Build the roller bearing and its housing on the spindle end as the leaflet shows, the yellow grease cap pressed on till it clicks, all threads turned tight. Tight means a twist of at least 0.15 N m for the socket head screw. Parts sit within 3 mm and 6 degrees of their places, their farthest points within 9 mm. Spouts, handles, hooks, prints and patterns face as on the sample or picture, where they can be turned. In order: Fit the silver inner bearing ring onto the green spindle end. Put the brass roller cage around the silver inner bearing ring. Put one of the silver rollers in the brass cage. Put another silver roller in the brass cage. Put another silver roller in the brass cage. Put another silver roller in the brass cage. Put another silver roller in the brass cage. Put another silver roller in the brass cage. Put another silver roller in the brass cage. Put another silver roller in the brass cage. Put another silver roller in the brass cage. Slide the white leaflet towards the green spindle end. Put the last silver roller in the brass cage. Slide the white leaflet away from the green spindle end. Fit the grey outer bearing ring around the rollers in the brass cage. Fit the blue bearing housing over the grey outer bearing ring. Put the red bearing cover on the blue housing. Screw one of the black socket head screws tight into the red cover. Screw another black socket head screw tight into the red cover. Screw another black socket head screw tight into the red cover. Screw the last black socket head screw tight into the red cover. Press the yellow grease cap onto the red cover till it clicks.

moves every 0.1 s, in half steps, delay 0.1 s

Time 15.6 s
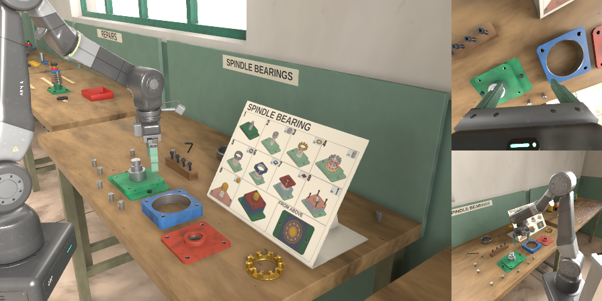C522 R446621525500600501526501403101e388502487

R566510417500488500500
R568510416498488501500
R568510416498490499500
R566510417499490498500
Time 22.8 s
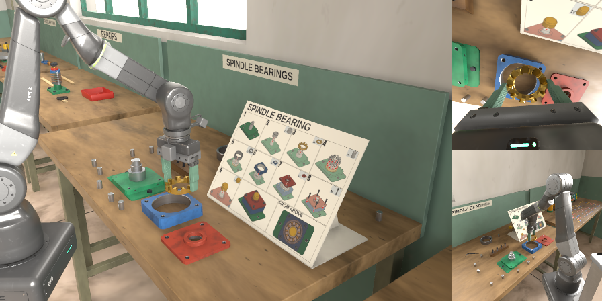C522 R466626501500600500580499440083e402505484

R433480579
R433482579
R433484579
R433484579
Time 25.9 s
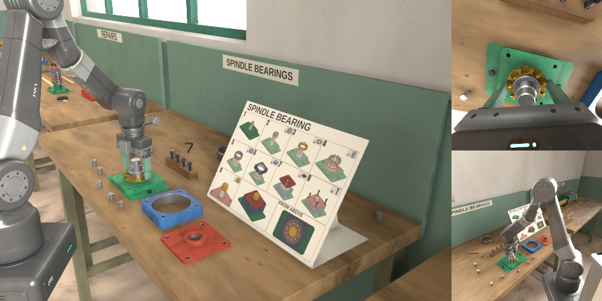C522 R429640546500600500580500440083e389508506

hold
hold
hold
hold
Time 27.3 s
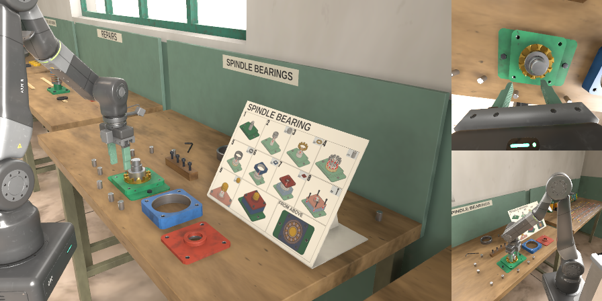C522 R417631543500600501575500434058e378502494

R443518483499512502500
R466516489501506502500
R484510496
R495502497
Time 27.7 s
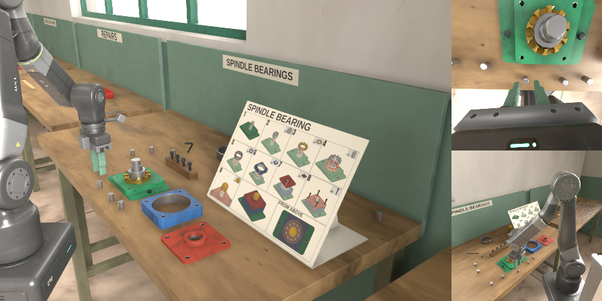C522 R402634539500600500566500425029e373501492

hold
hold
hold
hold
R499518498
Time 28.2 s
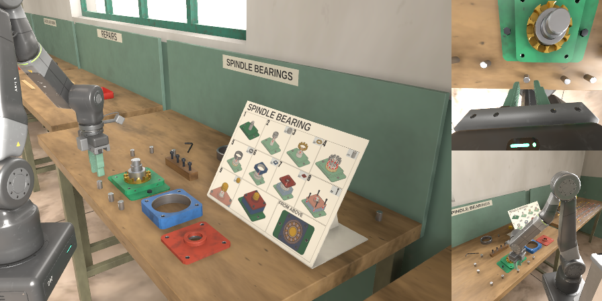C522 R401635539500600500566500425029e373501492

R499536498498500501500
R499534498
R499524498
R499512498
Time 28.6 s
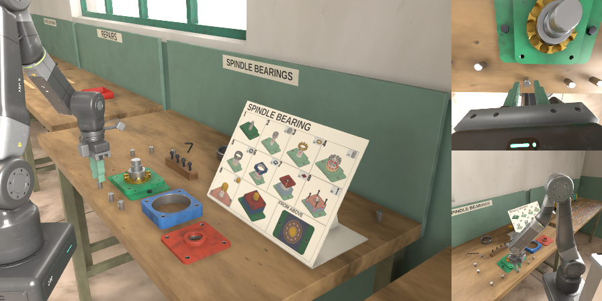C522 R401641539500600499566500425029e375503498

hold
hold
R501500498502500499470
hold
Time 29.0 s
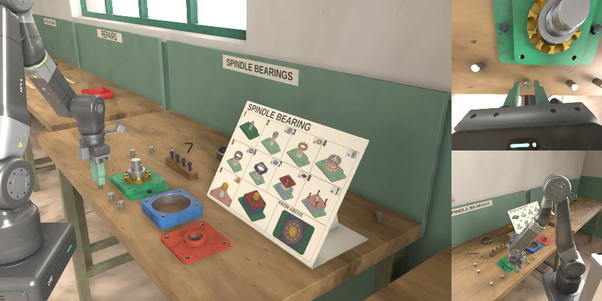C522 R401642539500600500566500425029e375504500

R501498498500500500500
hold
hold
hold
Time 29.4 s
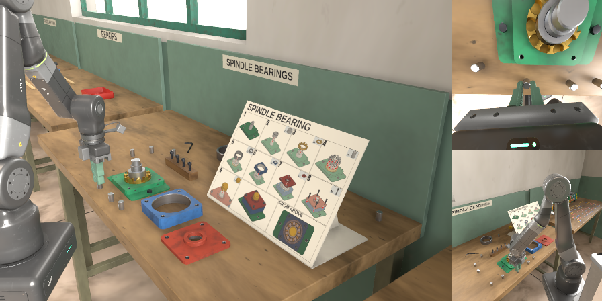C522 R401642539500600500566500425014e375504500

R500498500
R504486501
R513470501500502500500
R537456504500510500500
R559448510500520500500
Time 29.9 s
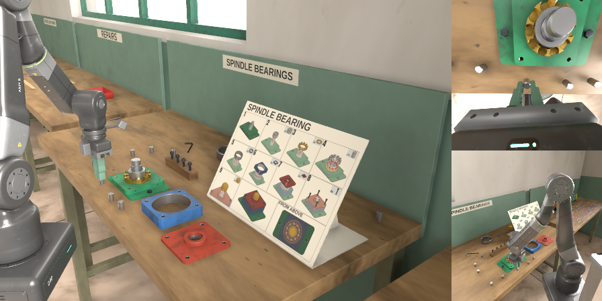C522 R402639539500600500565500424014e375503497

R568450514500522500500
R565460515500520500500
R549476511500516500500
R533488507499508498500
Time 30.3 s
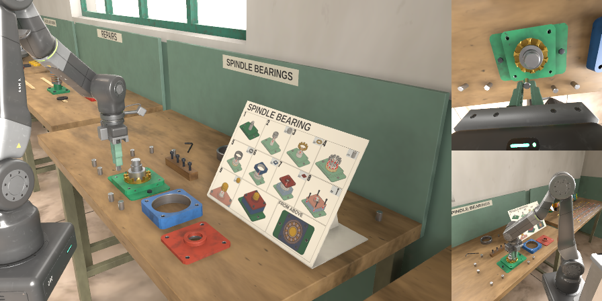C522 R417628543499600500552501414014e378502493

R517496501499502498500
hold
hold
hold
R500508500
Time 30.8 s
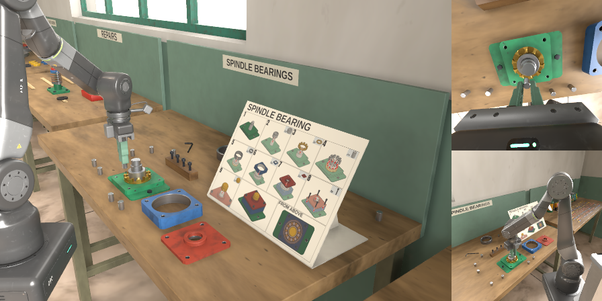C522 R420628543500600500550500413014e380502494

R500518500500502500500
R499522498
R499522498
R499522498
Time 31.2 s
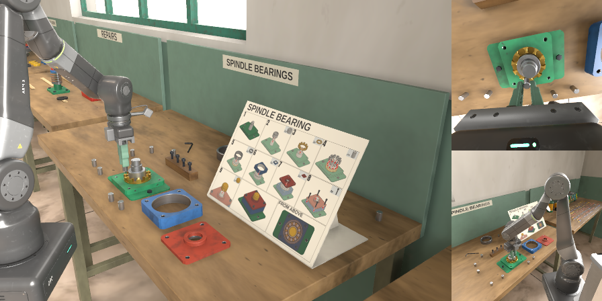C522 R420631544500600499549500413014e381503496

R499522498499500498510
R499514498499500498509
hold
hold
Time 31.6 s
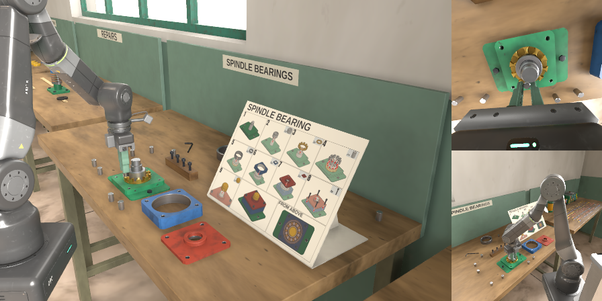C522 R420635544501600499549499413023e382505500

hold
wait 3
R499486490501500502507
R495476476501498502500
R489480447502494499500
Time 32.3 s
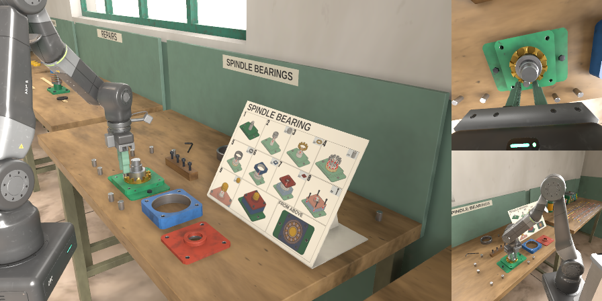C522 R420634543500600499549499413023e382504499

R484490419502490499500
R480500408501488502500
R481510412501490502500
R485514433500494500500
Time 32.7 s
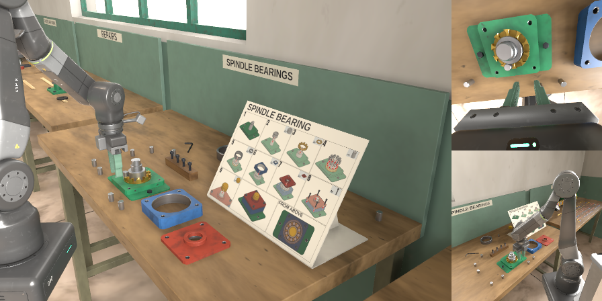C522 R417632528500600500555500416030e378500486

R493514460500496500500
R497510482
hold
R499500498
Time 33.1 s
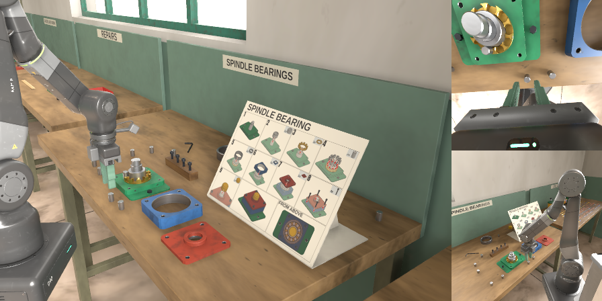C522 R415635518499600501558501418030e377500483

hold
R499502498
R502518499499500498500
R502534499
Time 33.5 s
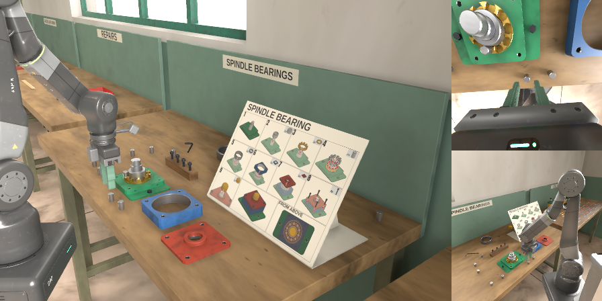C522 R415636518500600501558501418030e377500483

R499536498
R499526498
R499512498
hold
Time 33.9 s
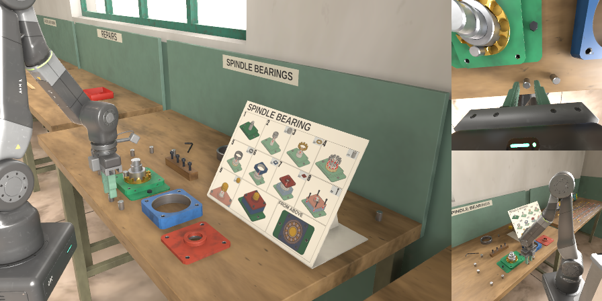C522 R415642518500600500558500418030e381502491

hold
R499500498500500500470
hold
hold
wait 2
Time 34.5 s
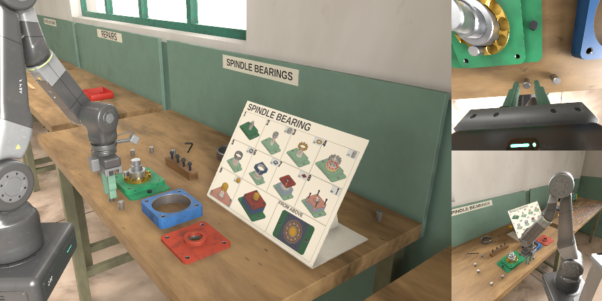C522 R415643518500600500558500418029e381502491

hold
R500496500
R504484505
R506468515
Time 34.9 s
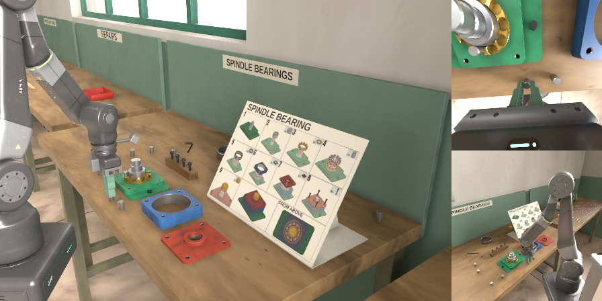C522 R415642518500600500558500418014e381502491

R517454539500494500500
R526448561500490500500
R529452573500488500500
R528462571500488500500
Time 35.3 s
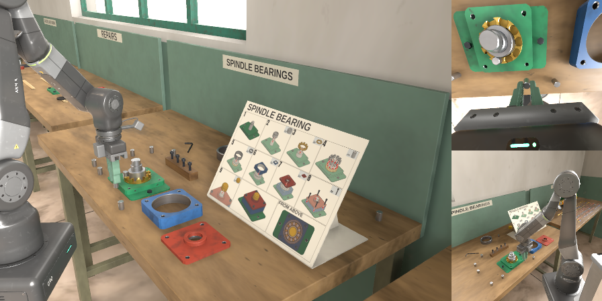C522 R418635524500600500560500420014e379501487

R521476554500492500500
R514490534500496500500
R509498516
R503500503502498499500
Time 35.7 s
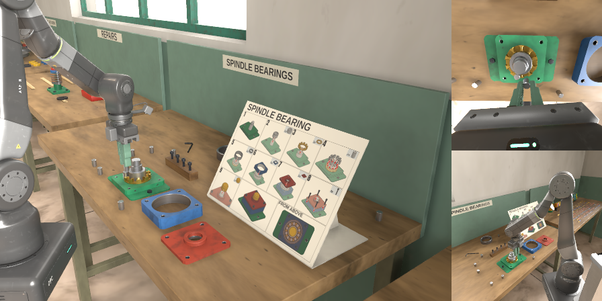C522 R423628538500600499566499425014e380502491

hold
hold
R497508497
R497516497498502499500
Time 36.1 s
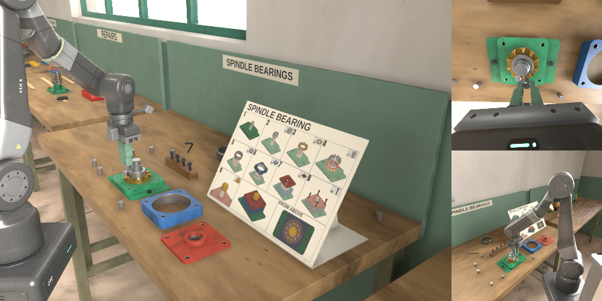C522 R424628539500600500567500425014e380502492

R499520496
R499522498
R499522496
R499522498500500500510
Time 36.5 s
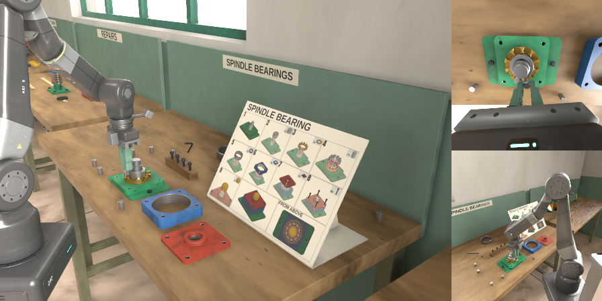C522 R423631539501600499566499425014e382503495

R499512498500500500509
hold
hold
hold
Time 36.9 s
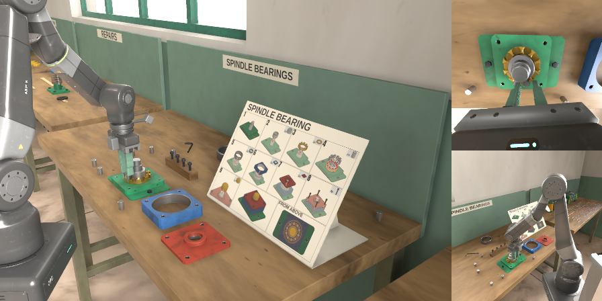C522 R423635539501600499566498425024e383504498

hold
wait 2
R500482500500500500507
R495464504
R476454517502508499500
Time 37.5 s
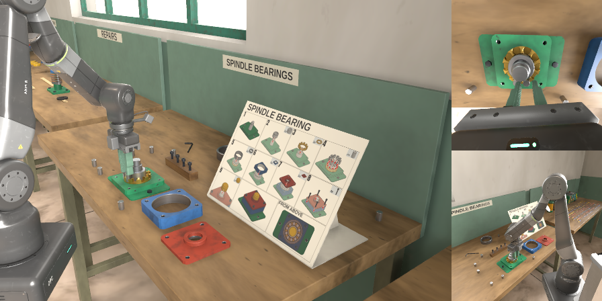C522 R423634539501600499566498425023e383504497

R456454535502518499500
R441472550500526500500
R431496559501530502500
R430518561502532501500
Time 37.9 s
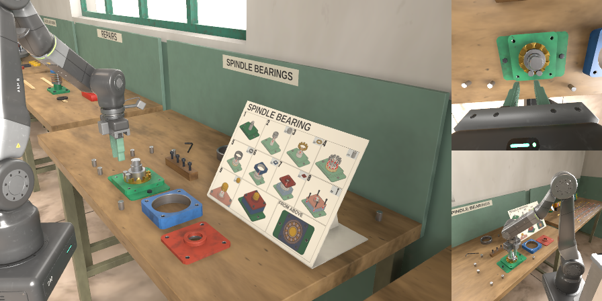C522 R414625546501600499556499417030e377502492

R432528561502532501500
R438532553502528501500
R448532544502522501500
R464526529501512502500
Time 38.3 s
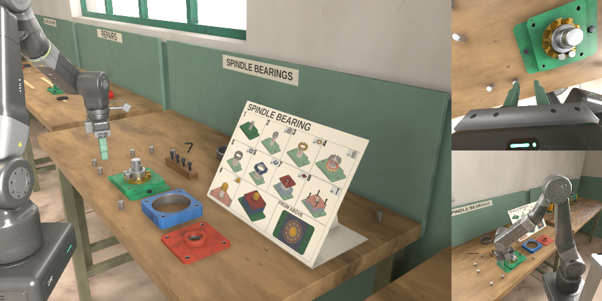C522 R399630560501600500536500407030e373504502

R480520516501506502500
R491512507
hold
hold
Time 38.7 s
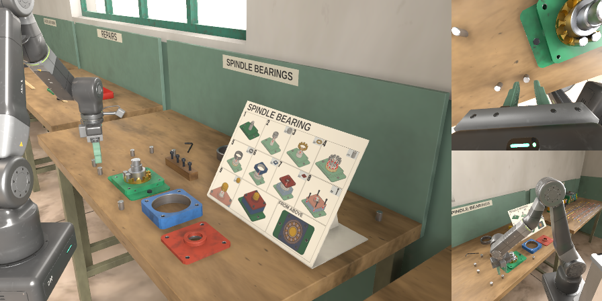C522 R394635564500600500529500404030e371506508

hold
hold
R499518498
R499536498
R499534498
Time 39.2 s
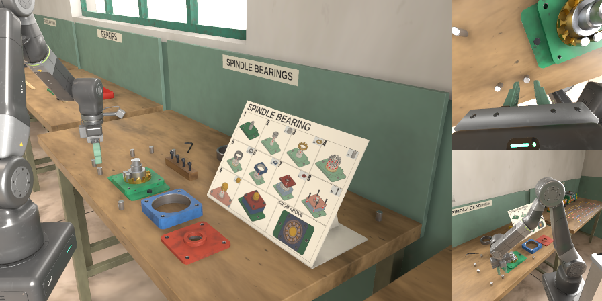C522 R394637564500600500529500404030e372507509

R501524498502498499500
R501512498
R499502498500500500500
hold
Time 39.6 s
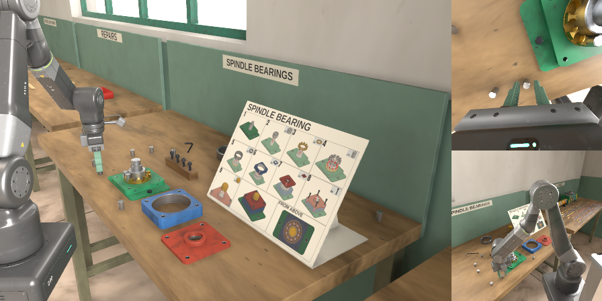C522 R394643564500600501530501405030e372509514

R501500498500500500470
R501500498
hold
hold
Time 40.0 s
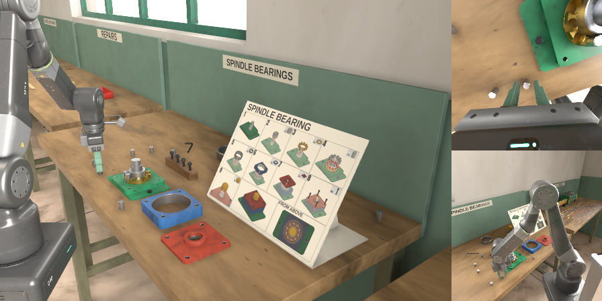C522 R394643564500600500530500405030e372509514

hold
hold
R503490497
R509476495500502500500
R525462485500508500500
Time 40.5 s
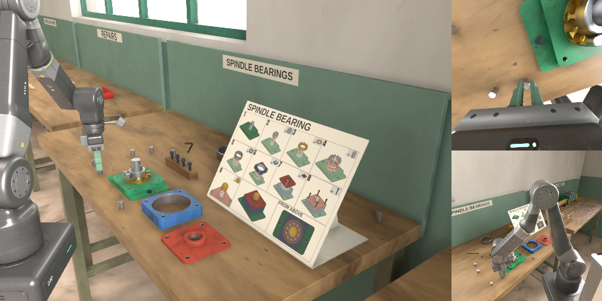C522 R394642564500600500530500405014e372509513

R546456471500520500500
R562456462500530500500
R569460458500534500500
R569466458499534498500
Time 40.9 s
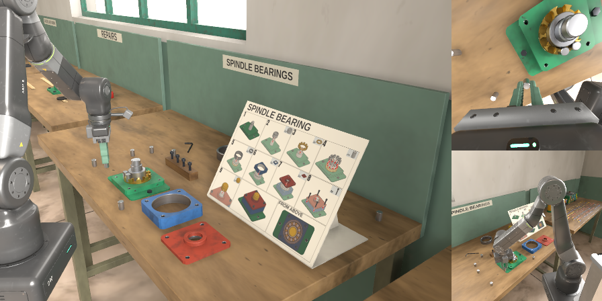C522 R403633559500600500516500401014e375505504

R564474461499534498500
R553484466500526500500
R541494476500514500500
R525500485499506498500
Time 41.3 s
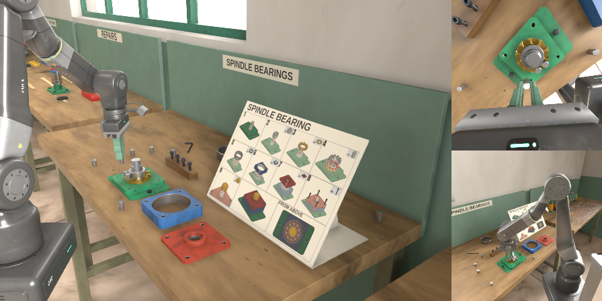C522 R416628551500600500494500400014e379503497

hold
hold
hold
R499508498
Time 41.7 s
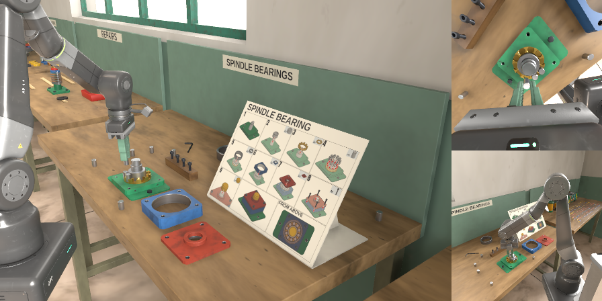C522 R420628549501600500490500401014e380503497

R501518496
R501522498501502502500
R499522498
R499524498500500500500
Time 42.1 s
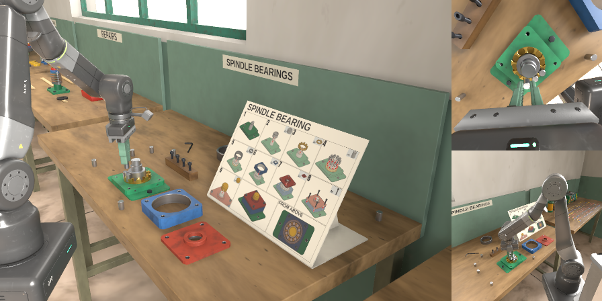C522 R420630549501600500490500401014e381504499

R499522498500500500510
R499512498500500500500
hold
hold
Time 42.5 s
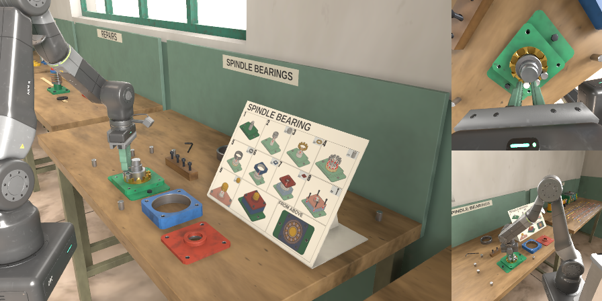C522 R420635549500600500489500401024e383506503

hold
hold
R499480498500500500506
R500458494500498500500
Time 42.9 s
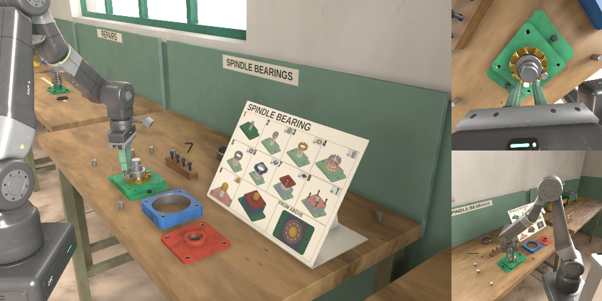C522 R420635549500600500489500401024e383506503

R501434483500492500500
R502424470500484500500
R505444453500476500500
R508476440500468500500
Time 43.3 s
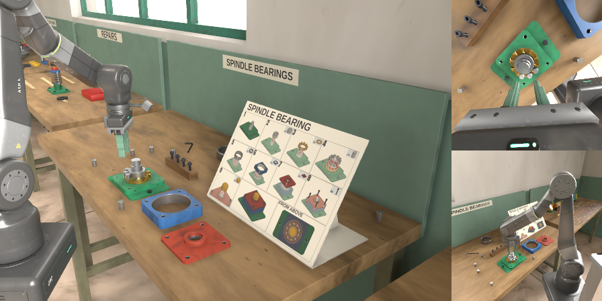C522 R421621544500600500498500400030e378502491

R508504433500466500500
R507518429500466500500
R507524429500466500500
R507526429500464500500
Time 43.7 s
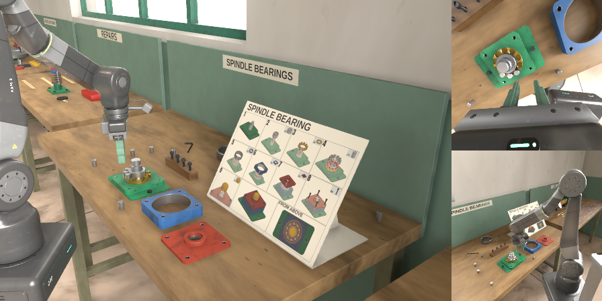C522 R422621531500600500521500402030e376500482

R508528431498464501500
R508532431498466499500
R506534434499468498500
R506532440500474500500
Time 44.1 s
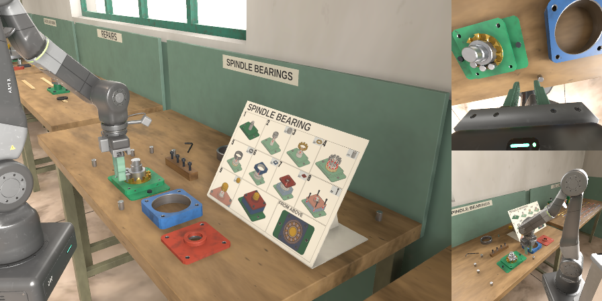C522 R424629514500600500549500413030e377499479

R506528455500484500500
R504524470
R500512485
hold
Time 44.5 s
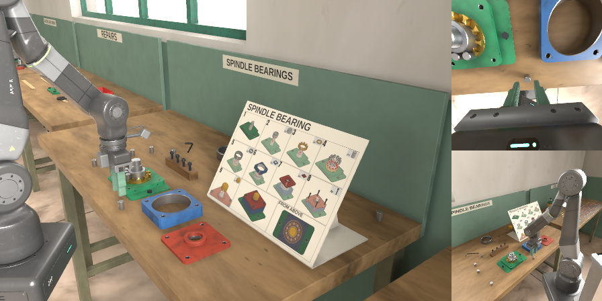C522 R425635506500600501558500418030e380500480

R499500498
hold
R500502500
R500518500500498500500
R500534500
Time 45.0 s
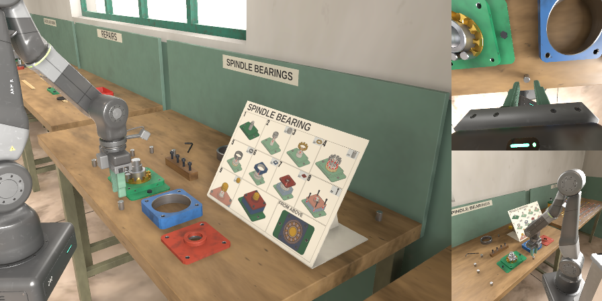C522 R425635506500600500557500418030e380500480

R502534499
R499526498500500500470
R499514498
hold
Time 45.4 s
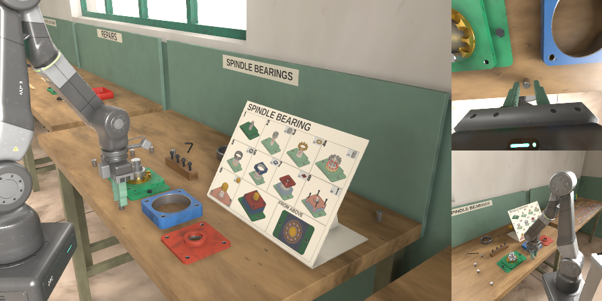C522 R425643505500600500558500419029e386502487

R499498498
R499496498
R499484502
R501472512500496500500
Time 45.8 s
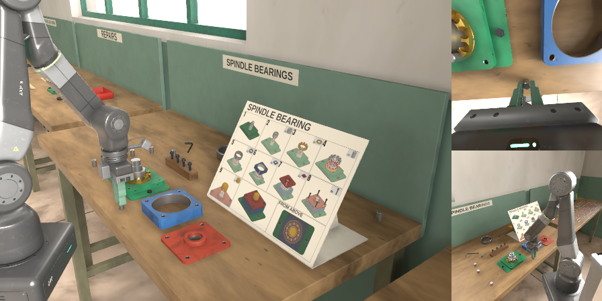C522 R425642505500600500558500419014e386502487

R505462538500480500500
R508456566500462500500
R509456583500450500500
R510460587500444500500
